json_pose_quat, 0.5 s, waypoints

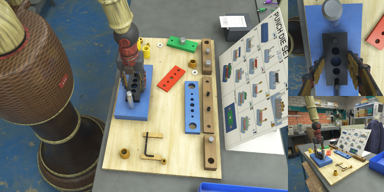R 464 82 932, 0 0 -100, 98 18 0, 55. Base. Camera 713 -472 1774, -19 51 -84, 96 28 -5
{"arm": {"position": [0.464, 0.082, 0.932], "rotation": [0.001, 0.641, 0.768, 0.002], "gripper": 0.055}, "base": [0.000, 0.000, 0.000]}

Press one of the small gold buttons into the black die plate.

{"arm": {"position": [0.465, 0.082, 0.932], "rotation": [0.002, 0.640, 0.768, 0.001], "gripper": 0.066}}
